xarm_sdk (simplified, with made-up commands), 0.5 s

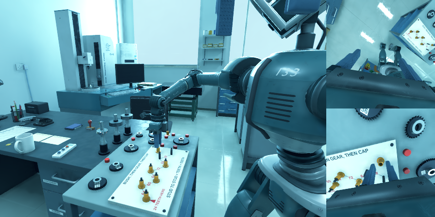R 373 -356 58, 0 0 -100, -43 -90 0, 30. L 341 239 492, 0 0 -100, 0 -100 0, 110. Base. Camera 462 427 445, -14 -96 -26, -99 14 0
right.set_servo_cartesian([373.2, -356.2, 57.6, -179.8, 0.1, -25.5])
right.set_gripper_position(230)
left.set_servo_cartesian([341.3, 239.5, 491.6, 180.0, -0.1, 0.1])
left.set_gripper_position(850)
base.move(0.0, 0.0, 0.0)

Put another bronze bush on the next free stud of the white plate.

right.set_servo_cartesian([372.5, -356.0, 40.7, -179.8, 0.1, -25.5])
left.set_servo_cartesian([341.3, 239.8, 491.5, 180.0, 0.0, 0.1])
base.move(-0.1, -0.1, 0.0)
